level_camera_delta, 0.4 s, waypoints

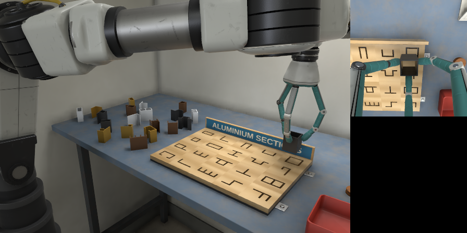R 310 321 691, -1 100 -1, 32 0 -95, 37, tips 0 -25 199, 23 14 199, -19 11 199. Base. Camera 1217, -1 35 94, 100 2 0

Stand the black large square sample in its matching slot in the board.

R508516497500500499485t500506499i493492498m501499500
